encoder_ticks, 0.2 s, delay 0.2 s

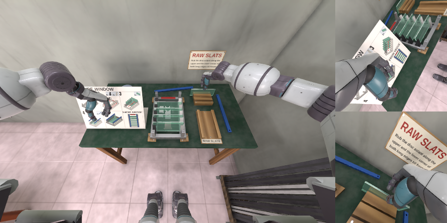R joints 79 49 -89 86 48 -49 53, 802 -295 111, -1 1 -100, 100 -1 -1, 16, tips 22 40 153, 33 77 155, 9 76 154. L joints 84 81 -86 127 77 -70 18, 446 365 226, -37 20 -91, -79 44 42, 40, tips 21 -28 153, 34 -88 154, 9 -88 154. Torso joints 558. Base. Head 0 54. Camera 115 0 728, 58 0 -81, 0 -100 0
2946,2608,1041,3025,2598,1492,2648,16,22,40,153,33,77,155,9,76,154,2999,2973,1065,3489,2928,1247,2254,40,21,-28,153,34,-88,154,9,-88,154,558,0,0,2048,2049,2668

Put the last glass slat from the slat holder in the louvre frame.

2942,2610,1042,3029,2586,1496,2657,16,22,39,153,34,77,155,9,76,154,2999,2973,1064,3488,2928,1248,2253,41,21,-27,153,34,-88,154,9,-88,154,558,0,0,2048,2049,2668
